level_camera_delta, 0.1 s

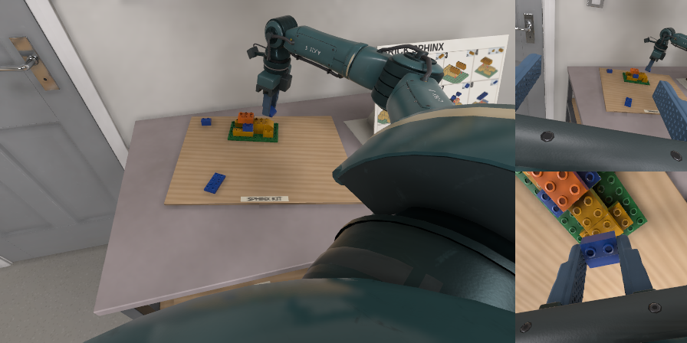R 35 387 627, -10 99 6, 50 0 86, 30. L -369 58 -44, 10 7 99, 99 5 -10, 110. Base. Head -44 47. Camera 493, 0 73 69, 100 0 0

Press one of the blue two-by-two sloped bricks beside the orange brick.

R489495497500520500491 L500500500 B500500500 E500500
